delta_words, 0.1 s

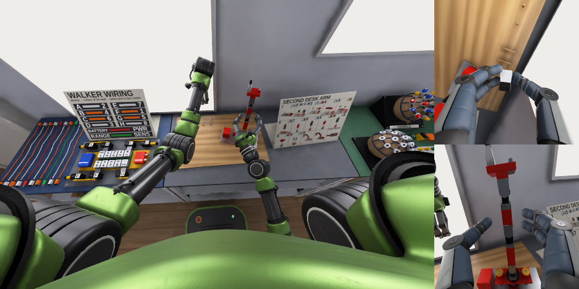R 142 510 426, 21 -14 97, 98 0 -21, 50, tips 0 -34 146, 12 33 147, -12 33 147. L -80 593 622, -2 100 -4, -32 3 95, 14, tips 0 15 145, 12 -16 147, -12 -16 146. Base. Camera 1523, 0 87 49, 100 0 0

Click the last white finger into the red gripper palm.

R right 1 away 1 tipaway 0 close 1t500500500i500500500m500500500 L right 61 up 59 near 12 cw 7 tipright 1 close 14t500492497i500507498m500505499 B500500500
